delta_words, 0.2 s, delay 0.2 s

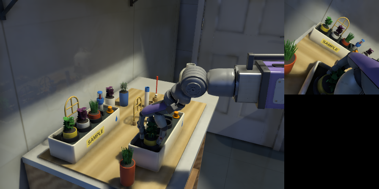R 38 420 620, -2 100 -6, -83 2 56, 41, tips 16 16 122, 24 72 123, 6 72 123, -8 28 65, -17 31 56. Camera 519, 1 41 91, 100 -3 0

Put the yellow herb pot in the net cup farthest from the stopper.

R up 8 open 17t499493500i500510500m500511500r500501507l499499507
